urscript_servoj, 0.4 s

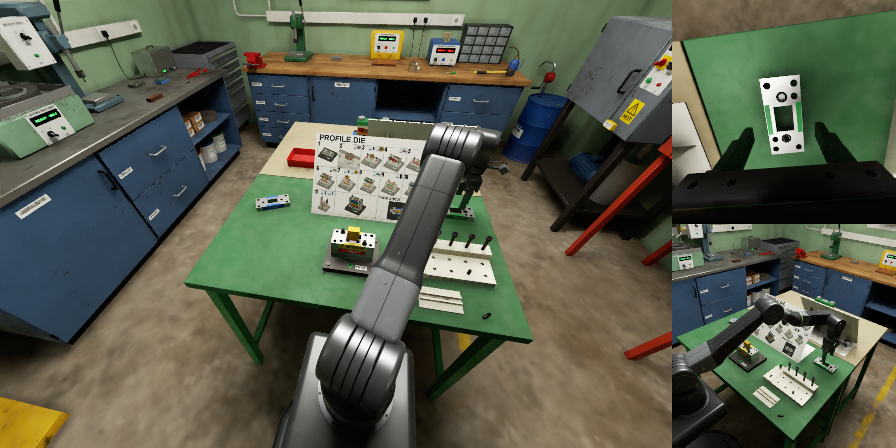R joints 20 69 31 0 80 72, 726 -307 937, -1 0 -100, -100 3 1, 76. Torso joints 494. Base. Camera -86 13 1538, 70 13 -70, 18 -98 0
servoj([0.3416, 1.2043, 0.5437, -0.0024, 1.3982, 1.2555])
rq_move(78)
set_torso([0.494])
set_base([0.000, 0.000, 0.0000])

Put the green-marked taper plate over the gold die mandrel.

servoj([0.3409, 1.2193, 0.5544, -0.0021, 1.3729, 1.2468])
